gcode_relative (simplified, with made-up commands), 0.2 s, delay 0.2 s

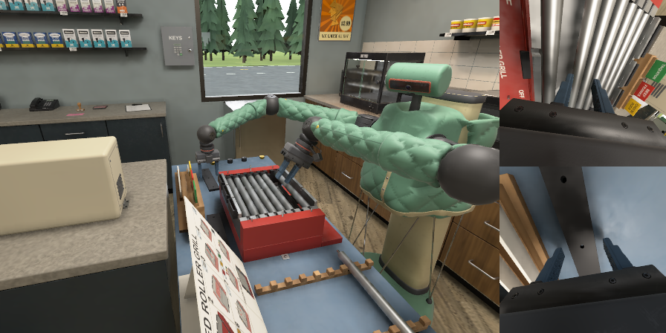R 890 -352 32, 0 1 -100, -100 -6 0, 70. L 669 66 176, 53 0 -85, 85 -1 53, 33. Base. Camera 1038 898 613, -26 -88 -40, -96 28 0

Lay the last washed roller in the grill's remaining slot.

T1 G91 G1 X-0.3 Y0.9 Z0.7
T2 G91 G1 X-12.4 Y56.6 Z4.2 A-0.2 B4.3 C-0.1 S33.1
